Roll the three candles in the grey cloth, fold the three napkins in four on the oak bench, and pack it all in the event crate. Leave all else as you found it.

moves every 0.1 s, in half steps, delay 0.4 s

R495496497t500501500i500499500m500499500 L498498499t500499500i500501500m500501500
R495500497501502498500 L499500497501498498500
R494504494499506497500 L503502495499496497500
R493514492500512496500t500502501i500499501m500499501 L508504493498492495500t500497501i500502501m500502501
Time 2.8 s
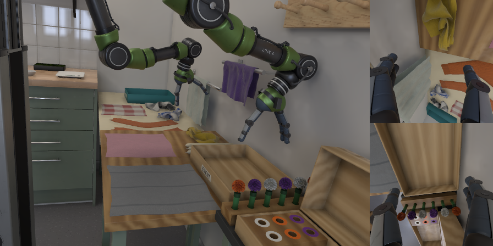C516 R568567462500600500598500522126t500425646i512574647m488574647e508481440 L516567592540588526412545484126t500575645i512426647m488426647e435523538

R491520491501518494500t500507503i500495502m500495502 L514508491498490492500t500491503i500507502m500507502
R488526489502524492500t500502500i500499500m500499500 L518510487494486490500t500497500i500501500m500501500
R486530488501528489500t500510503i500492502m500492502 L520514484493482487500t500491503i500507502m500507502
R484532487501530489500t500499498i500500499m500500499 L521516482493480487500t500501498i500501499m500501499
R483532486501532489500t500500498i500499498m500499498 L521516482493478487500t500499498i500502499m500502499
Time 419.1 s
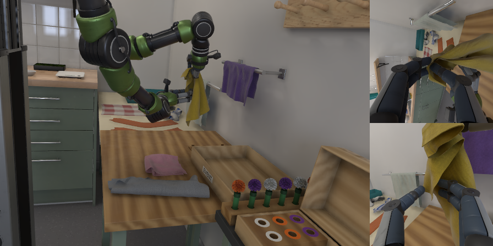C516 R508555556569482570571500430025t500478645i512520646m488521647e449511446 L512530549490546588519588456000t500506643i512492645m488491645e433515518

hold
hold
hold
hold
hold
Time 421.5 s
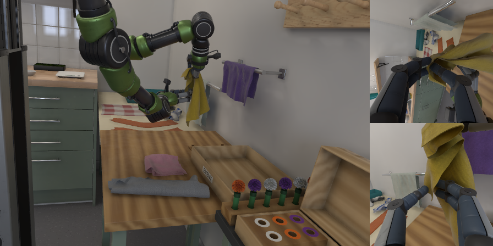C516 R509555556569482570571500430012t500486644i512515646m488515646e449511446 L512530549490546588519588456000t500506643i512492645m488491645e433515518

R500496500t500499501i500500501m500500501
Rt500501500i500499500m500499500
Rt500507497i500495498m500495498
Rt500501500i500499500m500499500
Rt500504499i500497499m500497499
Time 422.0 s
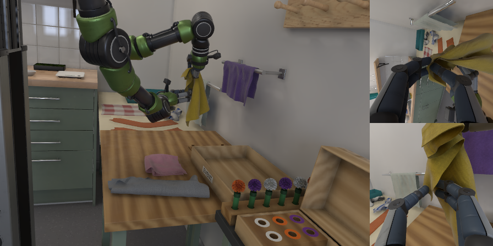C516 R509555556569482570571500430010t500487645i512514646m488514646e449511446 L512530549490546588519588456000t500506643i512492645m488491645e433515518

Rt500496502i500502501m500501501
Rt500503499i500497499m500497499
Rt500498501i500500501m500501501
Rt500502500i500499500m500499500
Rt500499501i500501501m500501501
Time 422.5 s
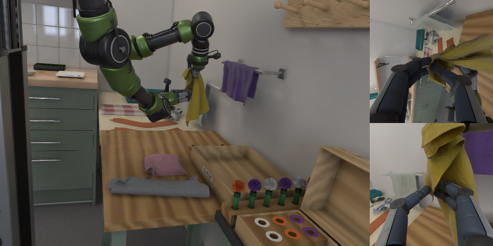C516 R509555557569482570571500430004t500490644i512511646m488512646e449511446 L512530549490546588519588456000t500506643i512492645m488491645e433515518

Rt500503501i500496501m500496501
Rt500504501
Ri500495500m500495500
Rt500505500i500494500m500494500
Rt500505500i500494500m500494500
Rt500505499i500493499m500493499
Rt500508496i500493497m500494497
Rt500516492i500487494m500488494
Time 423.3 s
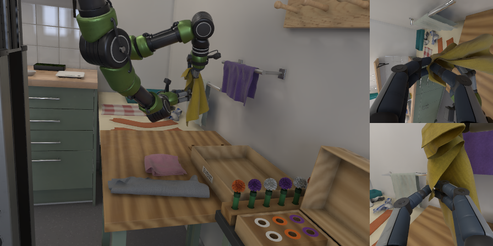C516 R509555557569482570571500430000t500494646i512507647m488507647e449511446 L512530549490546588519588456000t500506643i512492645m488491645e433515518

Rt500521488i500483491m500484491
Rt500521488m500484492
Rt500521489
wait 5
R499498497
R499496497
hold
hold
hold
hold
R495496497499500502500 L497496501500504500500
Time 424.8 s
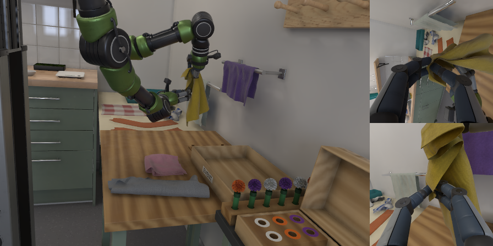C516 R509555557569482570571500430000t500495646i512505648m488504647e449511446 L512530549490546588519588456000t500506643i512492645m488491645e433515518

R496494495498498504500 L495492504502508501500
R492490494497496505500 L495488509503516499500
R493486492495496504500 L494486511503522499500
R490482490493496505500 L492482514503528499500
R490478490492496507500 L491480516503532499500
R488476489491496509500 L492478519503534499500
R488476489491496509500 L491480518504536500500
